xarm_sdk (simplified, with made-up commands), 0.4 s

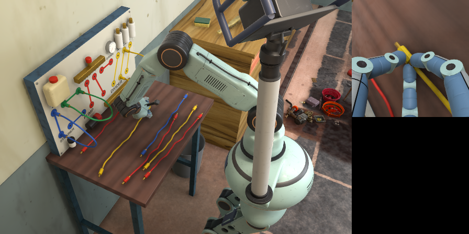R 512 -66 864, 8 -70 -71, -7 70 -71, 6, tips 0 -15 146, 7 4 146, -9 4 146. Base. Camera -132 911 1948, 32 -64 -70, -89 -45 1
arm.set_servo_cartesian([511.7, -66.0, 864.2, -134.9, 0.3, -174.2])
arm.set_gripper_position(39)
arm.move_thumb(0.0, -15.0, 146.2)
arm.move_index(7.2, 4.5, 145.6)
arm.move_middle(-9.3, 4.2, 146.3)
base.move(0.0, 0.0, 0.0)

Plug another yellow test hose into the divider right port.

arm.set_servo_cartesian([496.5, -120.5, 896.5, -145.9, 1.4, -159.1])
arm.set_gripper_position(0)
arm.move_thumb(0.0, -14.9, 146.7)
arm.move_index(-6.8, 4.5, 138.6)
arm.move_middle(-0.3, 1.2, 143.3)
base.move(0.1, 0.0, 0.0)
